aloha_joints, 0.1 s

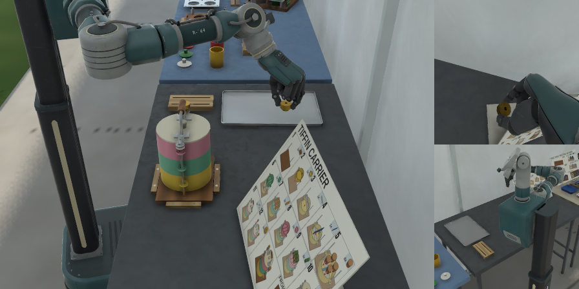R joints 99 86 -98 102 59 -70 59, 509 -496 265, 0 0 -100, 78 -63 0, 11, tips 15 28 124, 15 64 125, 6 45 63, -10 43 56, -22 42 51. Torso joints 771. Base. Camera 125 -1462 867, 17 80 -58, 97 -22 -1
[1.726, 1.505, -1.704, 1.773, 1.038, -1.225, 1.036, 0.12, 0.015, 0.028, 0.124, 0.015, 0.064, 0.125, 0.006, 0.045, 0.063, -0.010, 0.043, 0.056, -0.022, 0.042, 0.051, 0.771, 0.000, 0.000, 0.000]

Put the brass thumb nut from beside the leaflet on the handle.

[1.751, 1.636, -1.652, 1.825, 1.116, -1.228, 0.849, 0.00, 0.016, 0.043, 0.120, 0.017, 0.049, 0.121, 0.006, 0.044, 0.063, -0.010, 0.043, 0.056, -0.021, 0.041, 0.052, 0.771, 0.000, 0.000, -0.001]
